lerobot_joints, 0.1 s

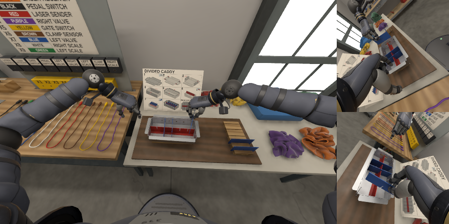R joints 90 50 -99 104 106 -44 -29, 514 -114 946, 2 6 -100, 28 96 6, 0, tips 15 39 124, 24 51 125, 6 51 125, -10 42 56, -22 42 51. L joints 66 55 -62 99 107 -77 -53, 489 202 965, 0 1 -100, 4 100 1, 47, tips 15 -4 124, 15 -89 125, 7 -44 75, -10 -40 66, -21 -39 60. Torso joints 685. Base. Camera 130 3 1395, 68 2 -74, 3 -100 0
{"right_j1.pos": 90.3, "right_j2.pos": 49.8, "right_j3.pos": -99.3, "right_j4.pos": 103.6, "right_j5.pos": 106.3, "right_j6.pos": -43.9, "right_j7.pos": -28.6, "right_grip.pos": 0, "right_thumb_x.pos": 15.0, "right_thumb_y.pos": 38.7, "right_thumb_z.pos": 124.3, "right_index_x.pos": 24.3, "right_index_y.pos": 51.1, "right_index_z.pos": 125.4, "right_middle_x.pos": 6.0, "right_middle_y.pos": 51.2, "right_middle_z.pos": 125.0, "right_ring_x.pos": -9.9, "right_ring_y.pos": 42.4, "right_ring_z.pos": 56.0, "right_little_x.pos": -21.6, "right_little_y.pos": 41.5, "right_little_z.pos": 50.7, "left_j1.pos": 66.4, "left_j2.pos": 55.1, "left_j3.pos": -62.3, "left_j4.pos": 99.2, "left_j5.pos": 107.1, "left_j6.pos": -77.1, "left_j7.pos": -53.1, "left_grip.pos": 49, "left_thumb_x.pos": 15.1, "left_thumb_y.pos": -4.1, "left_thumb_z.pos": 124.1, "left_index_x.pos": 15.1, "left_index_y.pos": -89.0, "left_index_z.pos": 125.2, "left_middle_x.pos": 6.5, "left_middle_y.pos": -43.8, "left_middle_z.pos": 74.8, "left_ring_x.pos": -9.6, "left_ring_y.pos": -40.3, "left_ring_z.pos": 65.9, "left_little_x.pos": -21.4, "left_little_y.pos": -39.2, "left_little_z.pos": 59.7, "t1.pos": 684.8, "forward.pos": 0.0, "left.pos": 0.0, "turn_left.pos": 0.0}

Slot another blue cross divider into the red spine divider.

{"right_j1.pos": 90.2, "right_j2.pos": 43.1, "right_j3.pos": -98.8, "right_j4.pos": 98.5, "right_j5.pos": 112.7, "right_j6.pos": -46.5, "right_j7.pos": -37.8, "right_grip.pos": 0, "right_thumb_x.pos": 16.1, "right_thumb_y.pos": 49.8, "right_thumb_z.pos": 120.2, "right_index_x.pos": 22.1, "right_index_y.pos": 46.1, "right_index_z.pos": 123.1, "right_middle_x.pos": 5.6, "right_middle_y.pos": 45.9, "right_middle_z.pos": 122.2, "right_ring_x.pos": -10.1, "right_ring_y.pos": 42.6, "right_ring_z.pos": 55.8, "right_little_x.pos": -21.0, "right_little_y.pos": 41.1, "right_little_z.pos": 51.1, "left_j1.pos": 66.8, "left_j2.pos": 55.2, "left_j3.pos": -62.1, "left_j4.pos": 99.3, "left_j5.pos": 107.4, "left_j6.pos": -77.5, "left_j7.pos": -52.8, "left_grip.pos": 49, "left_thumb_x.pos": 15.1, "left_thumb_y.pos": -3.9, "left_thumb_z.pos": 124.1, "left_index_x.pos": 15.1, "left_index_y.pos": -89.1, "left_index_z.pos": 125.2, "left_middle_x.pos": 6.5, "left_middle_y.pos": -43.8, "left_middle_z.pos": 74.7, "left_ring_x.pos": -9.7, "left_ring_y.pos": -40.3, "left_ring_z.pos": 66.0, "left_little_x.pos": -21.2, "left_little_y.pos": -39.4, "left_little_z.pos": 59.4, "t1.pos": 680.6, "forward.pos": 0.0, "left.pos": 0.0, "turn_left.pos": 0.0}
